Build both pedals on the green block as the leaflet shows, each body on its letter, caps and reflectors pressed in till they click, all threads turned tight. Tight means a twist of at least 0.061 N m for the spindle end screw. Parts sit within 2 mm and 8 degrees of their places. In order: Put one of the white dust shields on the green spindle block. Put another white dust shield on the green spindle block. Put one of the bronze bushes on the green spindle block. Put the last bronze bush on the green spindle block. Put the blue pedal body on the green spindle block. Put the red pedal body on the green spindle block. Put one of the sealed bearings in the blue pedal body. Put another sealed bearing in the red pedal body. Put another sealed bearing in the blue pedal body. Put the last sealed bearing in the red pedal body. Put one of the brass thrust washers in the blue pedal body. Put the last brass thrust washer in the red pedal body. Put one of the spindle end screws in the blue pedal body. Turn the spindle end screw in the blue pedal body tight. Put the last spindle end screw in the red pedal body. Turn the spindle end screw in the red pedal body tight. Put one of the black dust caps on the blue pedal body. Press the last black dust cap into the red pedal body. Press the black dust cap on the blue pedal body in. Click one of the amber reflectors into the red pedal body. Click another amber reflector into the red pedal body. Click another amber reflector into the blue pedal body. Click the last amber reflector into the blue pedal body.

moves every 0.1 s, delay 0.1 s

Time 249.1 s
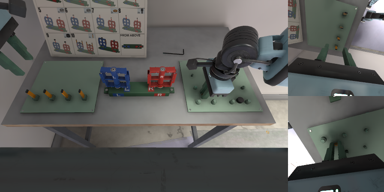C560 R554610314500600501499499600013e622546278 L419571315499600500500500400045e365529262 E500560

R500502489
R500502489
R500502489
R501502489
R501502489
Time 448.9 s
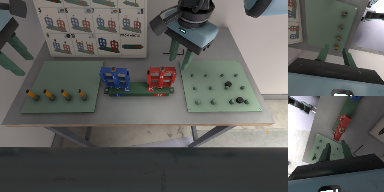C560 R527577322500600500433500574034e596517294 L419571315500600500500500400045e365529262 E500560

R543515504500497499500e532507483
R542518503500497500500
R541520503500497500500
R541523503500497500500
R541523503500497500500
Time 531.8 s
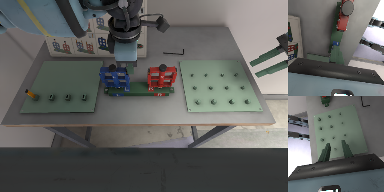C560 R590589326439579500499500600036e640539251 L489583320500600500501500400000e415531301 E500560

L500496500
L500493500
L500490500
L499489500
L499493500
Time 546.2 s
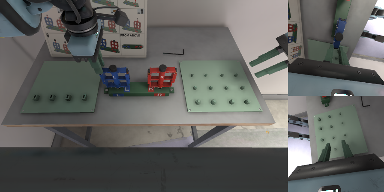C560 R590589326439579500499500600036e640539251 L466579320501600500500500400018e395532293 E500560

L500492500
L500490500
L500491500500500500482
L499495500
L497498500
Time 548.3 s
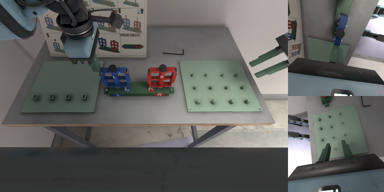C560 R590590326439579500499500600036e640539251 L464580320500600501501501400000e393533291 E500560

L500484500500500500540
L495475499500500500540
L488472496500500500540
L476473493500500500540
L464477490500500500531
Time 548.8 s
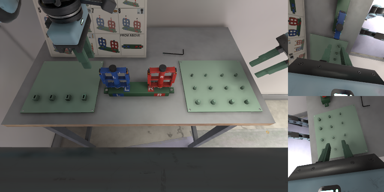C560 R590589326439579500499500600036e640539251 L460570319500600501501501400036e391528290 E500560

L456480488
L454482487e467495469
L454484487e470495468
L458485488
L468489490
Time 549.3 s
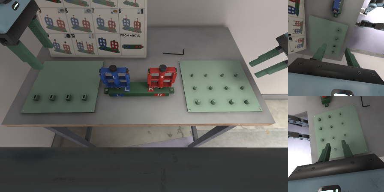C560 R590590326439579500499500600036e640539251 L436560312500600501501501400060e375525275 E500560

L479492494
L490497498
hold
L500500500
hold
L501500500500500500470
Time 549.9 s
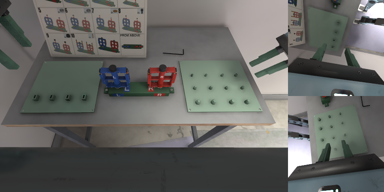C560 R590589326439579500499500600036e640539251 L429557310500600501501501400060e369526268 E500560

L508502501
L516504502
L528507504
L540509506
L547510507e530496531
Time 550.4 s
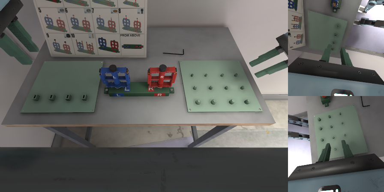C560 R590589326439579500499500600036e640539251 L436558311500600501501501400030e373526273 E500560

L548511507e533494530
L549511506500500500500
L549511506
L549511507500499500500
L549511507
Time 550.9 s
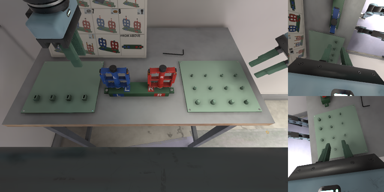C560 R590590327439579500499500600036e640539251 L462565315500600500501500400030e391525289 E500560

L549511507
L549511506e542498517
L549511506e543498514
L548511507
L543512506
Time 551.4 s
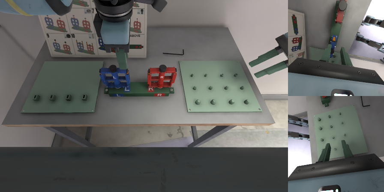C560 R590590327439579500499500600036e640539251 L488571319499600500502500400030e415525300 E500560

L535514505
L522515503
L511515501
L504513501
L501512501
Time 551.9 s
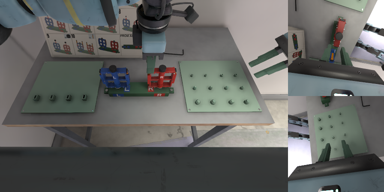C560 R590590327439579500499500600036e640539251 L504578321499600500502500400030e430528303 E500560

L500509500
L500506500
hold
hold
L500500500500500500487
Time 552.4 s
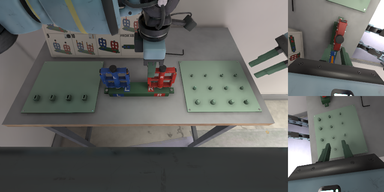C560 R590590327439579500499500600036e640539251 L505582321500600500502500400030e430531303 E500560

hold
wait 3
L500500500500500500496
hold
hold
L500500500500500500510
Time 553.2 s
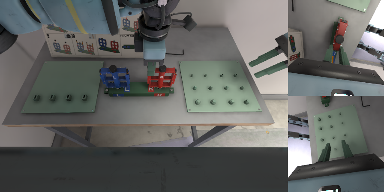C560 R590590327439579500499500600036e640539251 L505582321500600500502500400020e430531303 E500560

hold
hold
hold
L500498500
L500495500
L500490500
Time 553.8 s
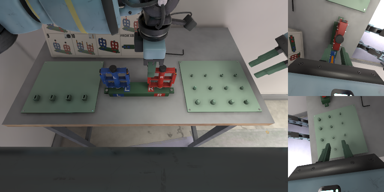C560 R590590327439579500499500600036e640539251 L505582321500600500502500400030e430531303 E500560

L499484500
L494480499500499500530
L485478498
L474478497
L463480496
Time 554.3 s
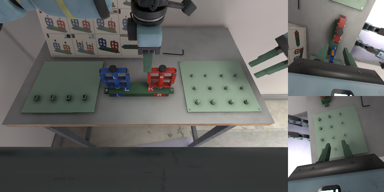C560 R590590327439579500499500600036e640539251 L500572320500600500502500400055e427526303 E500560

L456483494
L453486492
L452488492
L452489491e457496481
L451490491e457496478
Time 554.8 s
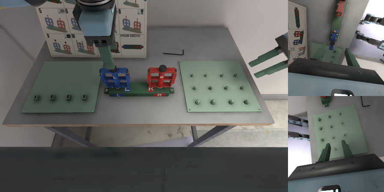C560 R590590327439579500499500600036e640539251 L476564317500600501502501400060e406523297 E500560

L451489491
L452489492
L454491491
L462492493
L473494495
